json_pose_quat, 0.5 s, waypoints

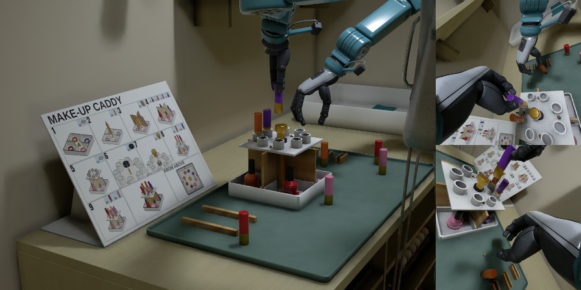R 457 -177 150, 1 0 -100, 85 53 0, 32, tips 15 23 125, 24 70 126, 7 70 125. L 472 -16 269, 0 0 -100, -57 82 0, 13, tips 15 -31 125, 25 -59 126, 6 -60 125. Base. Camera -208 1301 562, 52 -80 -28, -84 -54 -2
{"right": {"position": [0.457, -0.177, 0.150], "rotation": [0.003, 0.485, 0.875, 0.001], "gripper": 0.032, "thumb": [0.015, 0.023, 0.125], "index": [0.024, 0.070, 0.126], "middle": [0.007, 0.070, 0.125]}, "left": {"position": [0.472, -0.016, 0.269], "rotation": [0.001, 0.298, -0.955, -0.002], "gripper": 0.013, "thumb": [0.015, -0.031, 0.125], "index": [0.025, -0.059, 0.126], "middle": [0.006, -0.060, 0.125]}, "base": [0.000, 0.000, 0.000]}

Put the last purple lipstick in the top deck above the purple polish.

{"right": {"position": [0.442, -0.230, 0.098], "rotation": [0.002, 0.499, 0.867, 0.001]}, "left": {"position": [0.474, -0.053, 0.231], "rotation": [0.000, 0.259, -0.966, 0.002], "gripper": 0.000, "thumb": [0.015, -0.036, 0.123], "index": [0.024, -0.056, 0.125], "middle": [0.006, -0.058, 0.124]}}
